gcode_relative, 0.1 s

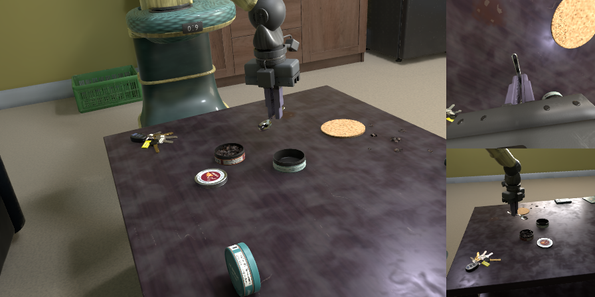R 592 138 63, -3 3 -100, 67 74 1, 6. Camera 1437 -159 419, -88 17 -44, 24 96 -11

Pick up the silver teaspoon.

G91 G1 X6.5 Y-0.6 Z0.1 A0.1 B0.2 C-7.1 S0.0
